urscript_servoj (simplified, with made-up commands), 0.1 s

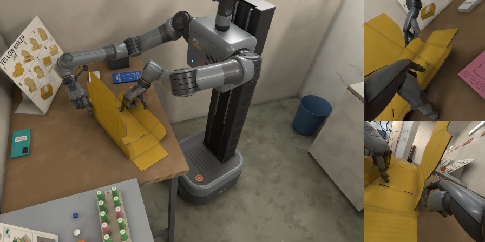R joints 44 39 -16 61 98 -90 -62, 626 -227 825, -15 30 -94, 24 93 27, 0, tips 36 77 95, 29 108 121, 6 40 64, -13 38 59. L joints 98 19 -105 115 49 -79 114, 433 -124 814, 4 16 -99, -98 19 -1, 73, tips 17 13 122, 29 -107 123, 6 -44 75, -13 -40 67. Torso joints 572. Base. Camera 825 778 1743, -42 -55 -72, -82 57 5
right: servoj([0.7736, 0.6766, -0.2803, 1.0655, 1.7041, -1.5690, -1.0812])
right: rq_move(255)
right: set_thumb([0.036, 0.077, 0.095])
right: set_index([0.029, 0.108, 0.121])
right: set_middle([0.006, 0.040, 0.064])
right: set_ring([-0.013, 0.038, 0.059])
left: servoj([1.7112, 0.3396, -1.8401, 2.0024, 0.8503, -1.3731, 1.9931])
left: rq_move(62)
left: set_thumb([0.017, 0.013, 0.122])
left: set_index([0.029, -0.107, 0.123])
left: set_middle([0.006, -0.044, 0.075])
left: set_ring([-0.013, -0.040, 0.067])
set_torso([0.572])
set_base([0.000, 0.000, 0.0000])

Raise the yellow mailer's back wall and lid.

right: servoj([0.7558, 0.6885, -0.2686, 1.0585, 1.6888, -1.5262, -1.0505])
right: set_thumb([0.035, 0.077, 0.094])
right: set_index([0.029, 0.110, 0.120])
right: set_middle([0.006, 0.040, 0.065])
left: servoj([1.6979, 0.3305, -1.8385, 1.9772, 0.8963, -1.3445, 1.9473])
left: rq_move(102)
left: set_index([0.028, -0.101, 0.124])
set_base([0.000, 0.000, -0.0002])
